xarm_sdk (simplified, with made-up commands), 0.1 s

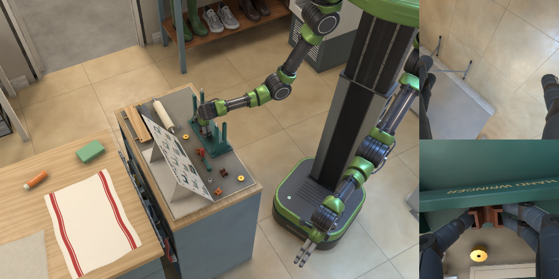R 473 -539 906, 0 0 -100, 39 92 0, 31, tips 0 -24 146, 12 23 147, -12 23 147. L 727 220 980, 48 0 -88, -88 0 -48, 126, tips 0 75 145, 12 -74 147, -12 -74 147. Base. Camera 1464 382 2571, -46 -41 -79, -64 76 -2
right.set_servo_cartesian([472.7, -539.0, 906.3, 180.0, -0.3, 156.9])
right.set_gripper_position(206)
right.move_thumb(0.0, -24.3, 145.6)
right.move_index(11.5, 23.4, 146.8)
right.move_middle(-11.5, 23.2, 146.6)
left.set_servo_cartesian([727.2, 220.0, 979.6, -151.5, 0.1, -90.0])
left.set_gripper_position(850)
left.move_thumb(0.0, 75.2, 145.4)
left.move_index(11.5, -74.1, 146.5)
left.move_middle(-11.5, -74.1, 146.5)
base.move(0.0, 0.0, 0.0)

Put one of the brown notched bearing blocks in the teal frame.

right.set_servo_cartesian([472.5, -539.0, 906.6, 180.0, -0.3, 156.9])
right.set_gripper_position(94)
right.move_thumb(0.0, -20.9, 145.6)
right.move_index(11.5, 21.1, 146.7)
right.move_middle(-11.5, 20.8, 146.6)
left.set_servo_cartesian([727.3, 220.0, 979.6, -151.4, 0.1, -90.0])
